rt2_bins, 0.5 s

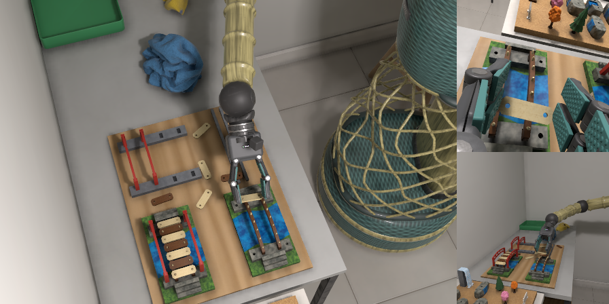R 613 435 916, -13 82 -55, 99 16 0, 57. Camera 711 1081 2299, -3 -48 -88, -100 3 2

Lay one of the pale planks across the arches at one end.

0 122 117 115 135 129 148 147
